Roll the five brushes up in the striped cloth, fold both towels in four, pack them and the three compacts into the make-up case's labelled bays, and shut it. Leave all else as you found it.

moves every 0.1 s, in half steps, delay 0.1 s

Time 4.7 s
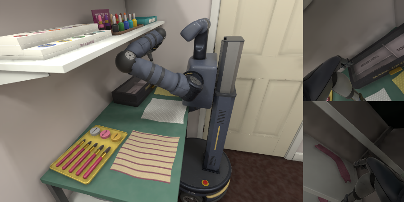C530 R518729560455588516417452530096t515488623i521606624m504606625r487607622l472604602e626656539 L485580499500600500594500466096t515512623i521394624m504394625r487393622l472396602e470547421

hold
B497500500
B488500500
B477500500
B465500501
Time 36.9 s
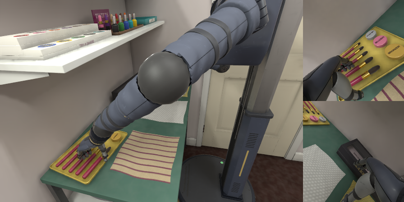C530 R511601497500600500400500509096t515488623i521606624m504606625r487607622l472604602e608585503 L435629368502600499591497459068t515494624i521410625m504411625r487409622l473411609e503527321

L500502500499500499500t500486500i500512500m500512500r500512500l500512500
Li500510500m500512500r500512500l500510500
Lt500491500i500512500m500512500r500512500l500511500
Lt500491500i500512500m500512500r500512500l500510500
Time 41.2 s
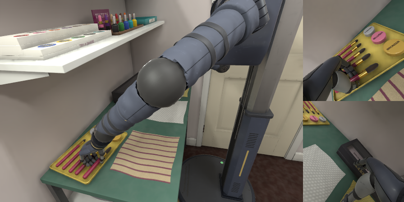C530 R511601497500600500400500509096t515488623i521606624m504606625r487607622l472604602e608585503 L435634368503600499591497459014t515468625i521439626m504439625r487440622l472440610e502531323

Lt501491497m500501499r500502499
Lt501490497i500505498m500503499r500502499l500502500
Lt500491498
Lm500502500
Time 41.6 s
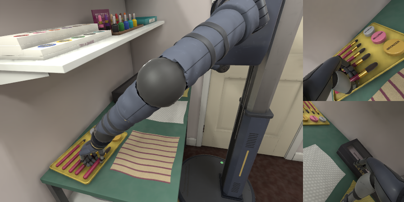C530 R511601497500600500400500509096t515488623i521606624m504606625r487607622l472604602e608585503 L435634368503600499591497459013t515467624i521439625m504439625r487441622l472442610e502531323

hold
hold
L501500499
L501496499
L501492499
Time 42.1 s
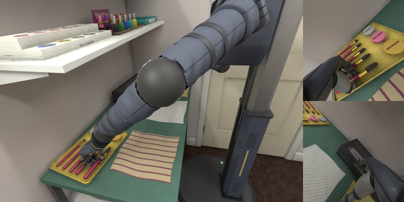C530 R511601497500600500400500509096t515488623i521606624m504606625r487607622l472604602e608585503 L435634368503600498591497459013t515467625i521439625m504439625r487441622l472443610e502531323

L500486500
L500484500
L500484500t500497499i500504499
L500486500t500498499i500501500
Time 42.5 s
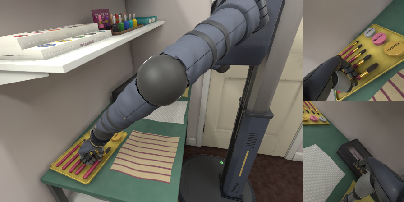C530 R511601497500600500400500509096t515488623i521606624m504606625r487607622l472604602e608585503 L436631367503600498591497459002t515459623i521443624m504440625r487443621l472443610e503528321

L500488500m500501500
L500492500t500503502i500499502m500503501r500503500l500504500
Lt500502502i500501501m500504500r500505500
L500498500t500501502i500502501m500505500
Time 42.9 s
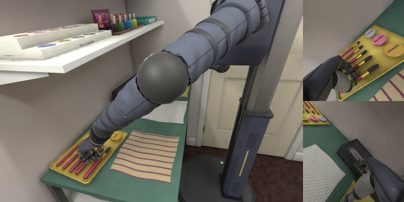C530 R511601497500600500400500509096t515488623i521606624m504606625r487607622l472604602e608585503 L436629367503600498591497459003t515460623i521443625m504442626r487444621l472444610e503527321

L500500500t500497501i500505500m500505500r500504500
Lt500500501i500499501m500505499
Lt499514503i499483504m501511490r501506496l502502499
Lt500531502i498464502m502515471r503516479l507511490
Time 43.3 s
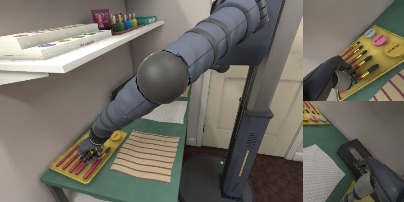C530 R511601497500600500400500509096t515488623i521606624m504606625r487607622l472604602e608585503 L436629367503600498591497459000t515460625i521445626m504448625r487449621l472447610e503527321

Lt501539500i496460499m502509457r503516458l510519471
Lt501539496i495466494m501501463r502507455l506513457
Lt500527496r500495468l500502462
Lm500498494r499494486l498496479
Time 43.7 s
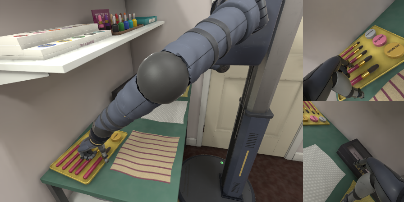C530 R511601497500600500400500509096t515488623i521606624m504606625r487607622l472604602e608585503 L436629367503600498591497459057t516502625i517402626m506459580r491465575l480465574e503527321

Lm500498497l499497493
Lm500498497r500500498l500500498
Lt500492501i500503500r500500498
L499502499501500501500t500484501i500511500
L497506500501500504500t500485499
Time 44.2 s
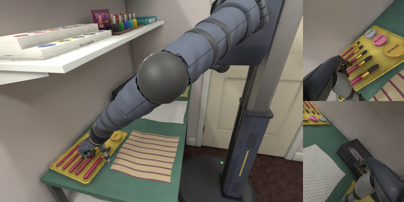C530 R511601497500600500400500509096t515488623i521606624m504606625r487607622l472604602e608585503 L436629367503600498591497459068t515511623i515400626m506456574r490460567l479461560e503527321

L496508499501500504500t500488494
L497508497501500504500t500489487i499507489
Lt500489484i500511482
L500502500t501489488i501511484
